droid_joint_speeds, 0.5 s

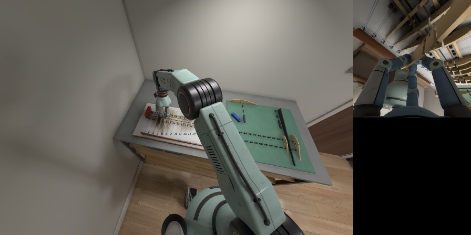R joints -38 60 58 6 77 106, 436 388 99, -34 -8 -94, 33 -94 -4, 0, tips 0 -10 147, 5 4 146, -6 5 145. Torso joints 319. Base. Camera 37 224 737, 53 11 -84, 20 -98 0

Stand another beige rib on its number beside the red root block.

[-0.19, 0.41, -0.76, 0.22, 0.19, 0.82, 0.97, 0.000, 0.000, 0.000, 0.000, 0.000, 0.000, 0.000, 0.000, 0.000, 0.000, 0.000, 0.000, 0.000]
